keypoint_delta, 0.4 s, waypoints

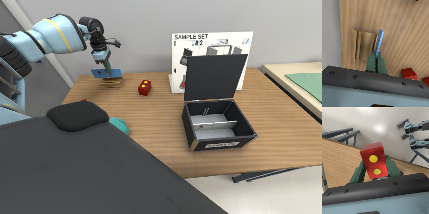R 417 202 -8, 0 100 8, -82 4 -57, 50. L -287 362 566, 2 100 0, 7 0 -100, 3. Base. Head 36 50. Camera 465, 0 77 64, 100 0 0

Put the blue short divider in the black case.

R500498500491501494508500506 L622465410492501504504501495 B500500500 E499500
